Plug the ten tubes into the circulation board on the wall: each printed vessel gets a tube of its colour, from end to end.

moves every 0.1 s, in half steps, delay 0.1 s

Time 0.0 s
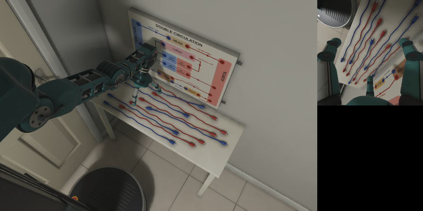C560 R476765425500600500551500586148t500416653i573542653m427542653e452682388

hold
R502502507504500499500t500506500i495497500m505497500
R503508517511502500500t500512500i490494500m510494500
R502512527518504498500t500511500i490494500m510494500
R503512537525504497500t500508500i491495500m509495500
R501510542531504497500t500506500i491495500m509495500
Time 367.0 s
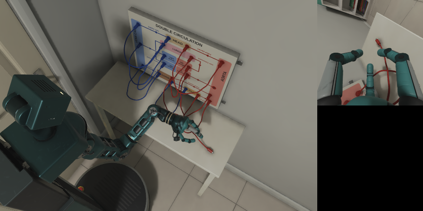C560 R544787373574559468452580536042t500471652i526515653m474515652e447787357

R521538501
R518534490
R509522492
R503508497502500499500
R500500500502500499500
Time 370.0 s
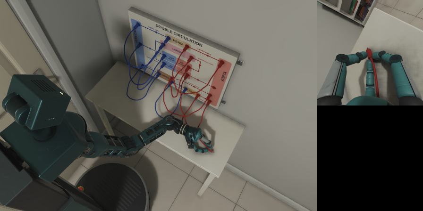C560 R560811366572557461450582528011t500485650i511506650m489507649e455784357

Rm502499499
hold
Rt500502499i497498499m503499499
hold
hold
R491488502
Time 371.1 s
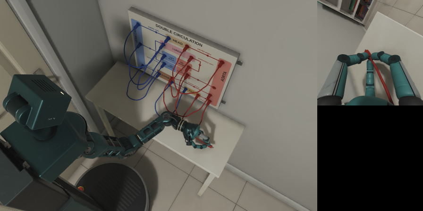C560 R556801368572560465449580531008t500487650i510506650m489506649e452786356

R520432499543482506500
R515442506543478506500
R509452514539474504500
R505458519539472504500
R502462522539472504500
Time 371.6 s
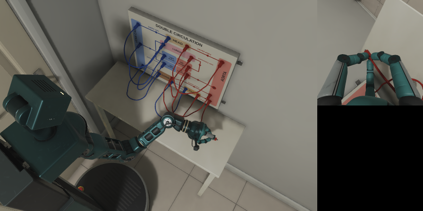C560 R560783371571570506436560548008t500487650i510506650m489506649e456785350

R501464523537470504500
R498464523535468502500
R496464524535468502500
R496466524534468503500
R493466523535466505500
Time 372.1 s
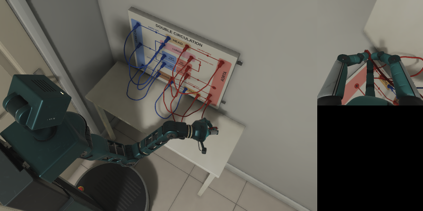C560 R559774377563564544423544546008t500487650i510506650m489506649e459785345

R492466525535466505500
R492466525537466504500
R490464526537464504500
R489466527537464504500
R487466531537464504500
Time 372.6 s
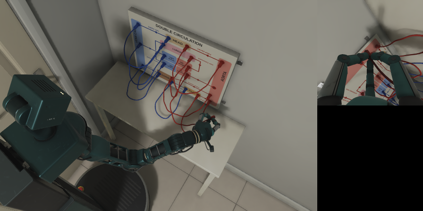C560 R556763386538544581408527529008t500487650i510506650m489506649e466782338

R487466534538464505500
R487470541538464505500
R491476552538466505500
R501486558531474506500
R512494562521484504500
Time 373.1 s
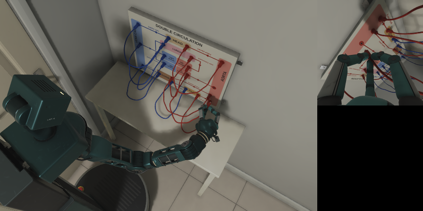C560 R553755397508514599401516505008t500487650i510506650m489506649e472778338

R519502554
R519506539
R514504520
hold
R500500500
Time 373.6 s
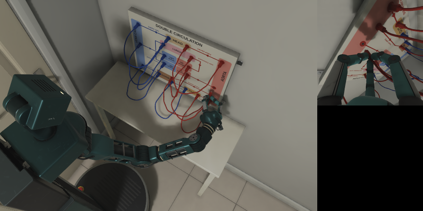C560 R557755408503508600401515502008t500487650i510506650m489506649e476775342

hold
hold
R502502509498502501500
R507502518497502503500
R509500524497502503500
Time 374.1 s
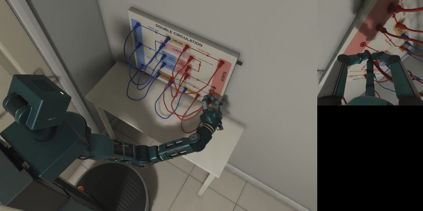C560 R557755409504508600401515503008t500487650i510506650m489506649e476774343

R511500522497502503500
R510502518
R506500513
R504498512
R506500511
